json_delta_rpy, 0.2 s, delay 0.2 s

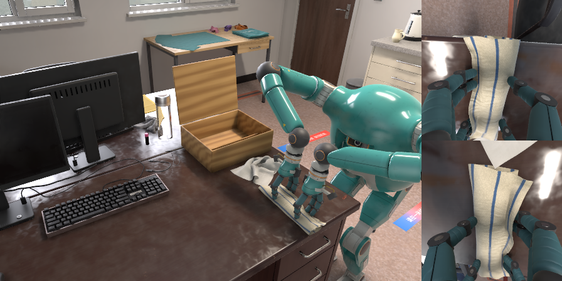R 503 -32 26, 19 0 -98, -98 -2 -19, 52, tips 0 -35 146, 12 35 147, -12 34 147. L 506 84 25, 19 0 -98, 98 1 19, 53, tips 0 36 145, 12 -33 147, -12 -33 147. Base. Camera 1247 599 810, -48 -72 -51, -83 55 1

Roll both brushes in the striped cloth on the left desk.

{"right": {"position": {"x": -1.4, "y": 0.2, "z": -0.7}, "grip": 0.48, "thumb": {"thumb_x": 0.0, "thumb_y": -2.2, "thumb_z": 0.0}, "index": {"index_x": 0.0, "index_y": 2.9, "index_z": -0.5}, "middle": {"middle_x": 0.0, "middle_y": 3.5, "middle_z": -0.2}}, "left": {"position": {"x": -0.7, "y": 0.4, "z": -0.1}, "grip": 0.46, "thumb": {"thumb_x": 0.0, "thumb_y": 1.7, "thumb_z": 0.0}, "index": {"index_x": 0.0, "index_y": -2.7, "index_z": -0.2}, "middle": {"middle_x": 0.0, "middle_y": -1.3, "middle_z": 0.1}}}
